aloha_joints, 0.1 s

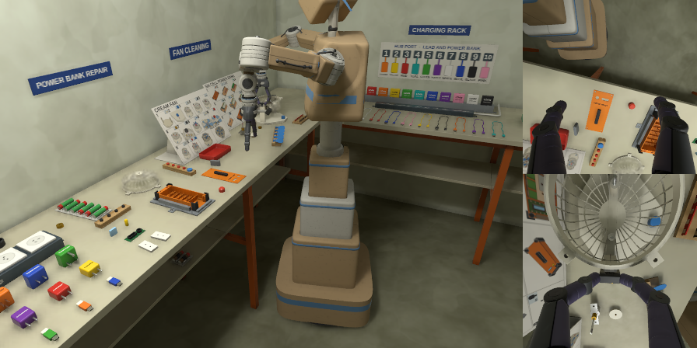R joints 101 52 -122 74 -69 13 -55, 415 -477 985, 0 0 -100, -98 20 0, 25, tips 0 -21 144, 0 20 145. L joints 114 43 -116 128 -72 8 82, 314 278 1049, 1 0 -100, 0 100 0, 126, tips 0 75 146, 0 -74 147. Torso joints 615. Base. Camera -4 1596 1587, 19 -87 -46, -98 -19 -4
[1.991, 0.746, -2.023, 2.228, -1.256, 0.134, 1.434, 1.00, 0.000, 0.075, 0.146, 0.000, -0.074, 0.147, 1.769, 0.910, -2.132, 1.300, -1.202, 0.219, -0.966, 0.20, 0.000, -0.021, 0.144, 0.000, 0.020, 0.145, 0.615, 0.000, 0.000, 0.000]

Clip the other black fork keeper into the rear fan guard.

[1.992, 0.745, -2.023, 2.224, -1.257, 0.136, 1.432, 1.00, 0.000, 0.075, 0.146, 0.000, -0.074, 0.147, 1.753, 0.904, -2.135, 1.290, -1.189, 0.219, -0.968, 0.08, 0.000, 0.008, 0.131, 0.000, -0.022, 0.120, 0.615, 0.000, 0.000, 0.000]
